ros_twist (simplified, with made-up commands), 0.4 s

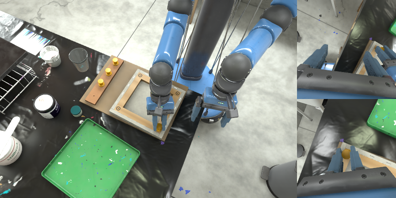R 589 -266 64, 50 8 -86, 16 -99 0, 22. L 580 -104 161, 32 -7 -95, -9 -100 4, 94. Camera 867 -315 836, -45 0 -89, -9 99 4

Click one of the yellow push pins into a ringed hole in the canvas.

right_twist: {linear: {x: -0.002, y: 0.000, z: -0.042}, angular: {x: -0.01, y: 0.01, z: 0.00}}
right_gripper: {position: 0.000}
left_twist: {linear: {x: 0.000, y: 0.000, z: 0.000}, angular: {x: 0.00, y: 0.00, z: 0.00}}
left_gripper: {position: 0.094}
